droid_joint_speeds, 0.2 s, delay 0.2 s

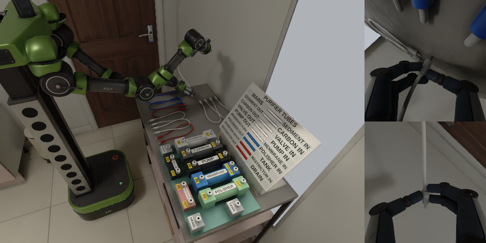R joints -2 61 72 21 -84 -80, 842 -32 1248, 43 88 -22, -57 45 69, 6, tips 0 -12 127, 12 11 130, -12 12 131. L joints -23 35 67 -28 -68 -42, 798 -48 883, 73 -45 -52, 15 84 -53, 0, tips 0 9 127, 12 -13 131, -12 0 126. Torso joints 549. Base. Camera 277 -1088 1757, 28 66 -70, 93 -38 1

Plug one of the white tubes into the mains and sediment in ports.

[0.04, -0.14, 0.15, 0.14, -0.15, 0.30, 1.00, 0.000, 0.023, -0.017, 0.000, -0.020, -0.010, 0.000, -0.015, -0.009, 0.00, 0.01, 0.09, 0.02, -0.09, -0.05, 1.00, 0.000, -0.043, -0.048, 0.000, 0.038, -0.033, 0.000, 0.038, -0.029, 0.000, 0.000, 0.000, 0.00]
